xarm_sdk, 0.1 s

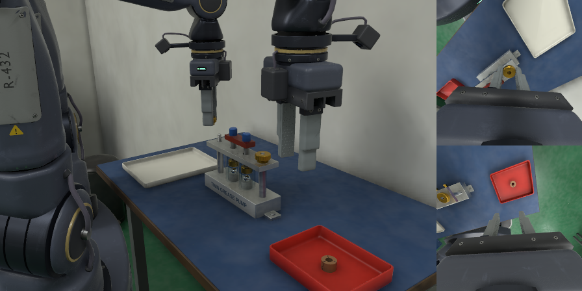R 388 -246 182, 0 1 -100, 0 -100 -1, 42. L 379 78 153, 0 0 -100, 50 86 0, 26. Base. Camera 130 -674 367, 31 89 -33, 94 -34 -3
right.set_servo_cartesian([388.3, -245.6, 182.1, -179.6, 0.2, 0.0])
right.set_gripper_position(326)
left.set_servo_cartesian([379.0, 78.3, 153.3, -179.9, 0.0, 149.7])
left.set_gripper_position(202)
base.move(0.0, 0.0, 0.0)

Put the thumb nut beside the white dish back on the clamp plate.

right.set_servo_cartesian([388.8, -245.1, 182.6, -179.9, -0.2, 0.2])
left.set_servo_cartesian([397.0, 76.1, 147.7, -179.9, -0.1, 167.2])
left.set_gripper_position(126)
